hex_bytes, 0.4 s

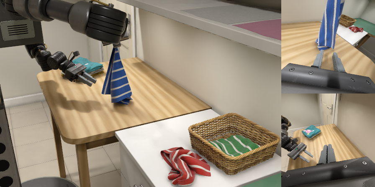R -119 365 1406, -4 44 90, 97 -22 15, 2. L -249 579 1455, 83 43 -35, -38 0 -92, 30. Camera 691, -1 40 91, 100 2 0

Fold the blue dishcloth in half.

800800800800800800FEF7FC9E69B9A1F7FB6F4BA6
